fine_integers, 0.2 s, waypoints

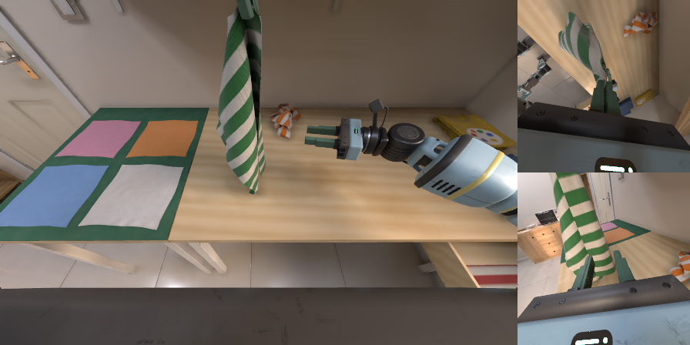R 565 -142 996, 30 95 -13, 95 -30 2, 36. L 551 16 1256, 19 -30 -93, 71 -62 34, 3. Base. Head 0 52. Camera 190 0 1304, 62 0 -78, 0 -100 0
56534,-14234,99650,-15285,-11524,-13687,3562,55139,1594,125611,25404,11271,686,253,0,0,0,-4,8992

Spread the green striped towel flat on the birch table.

57026,-13936,99813,-15150,-11121,-13797,3562,55099,1594,125690,25395,11280,687,24,-2,0,0,-6,8993
